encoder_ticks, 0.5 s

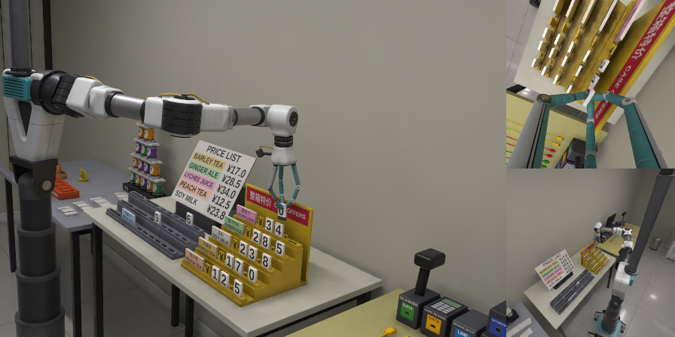R joints 62 86 -65 88 87 -81 17, 462 -685 265, 9 -2 -100, 96 -27 10, 3, tips 0 -14 199, 4 3 199, -5 3 199. Torso joints 524. Base. Camera -898 -1525 774, 79 56 -24, 59 -80 6
2754,3028,1304,3052,3033,1124,2247,3,0,-14,199,4,3,199,-5,3,199,524,0,0,2048

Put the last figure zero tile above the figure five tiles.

2797,2976,1200,2897,3046,1185,2138,3,0,-4,196,-9,-5,193,8,-5,193,523,0,0,2048
